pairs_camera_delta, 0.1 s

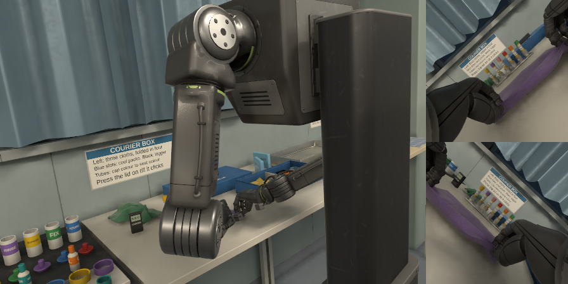R 95 246 1084, -22 85 48, -67 -49 56, 0, tips 14 38 102, 17 50 105, 4 49 105, -11 45 102, -23 47 92. L -50 282 965, -14 83 54, 53 52 -67, 0, tips 14 -38 101, 18 -50 105, 3 -48 104, -10 -44 102, -24 -46 92. Base. Camera 473, -10 -98 -19

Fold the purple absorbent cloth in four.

R: position x=+2 y=-1 z=-2 rotation rx=+0.5 ry=-0.6 rz=+0.2 grip=+4 thumb thumb_x=-1 thumb_y=-7 thumb_z=+2 index index_x=+0 index_y=+0 index_z=+0 middle middle_x=+0 middle_y=+3 middle_z=+0 ring ring_x=+0 ring_y=+6 ring_z=+0 little little_x=-1 little_y=+6 little_z=+0 | L: position x=+2 y=-1 z=-2 rotation rx=-0.2 ry=-0.3 rz=+0.4 grip=+4 thumb thumb_x=-2 thumb_y=+8 thumb_z=+2 index index_x=-1 index_y=-1 index_z=-1 middle middle_x=+0 middle_y=-4 middle_z=+0 ring ring_x=+0 ring_y=-7 ring_z=+0 little little_x=+0 little_y=-6 little_z=+0 | base forward=+0 left=+0 turn_left=+0.0
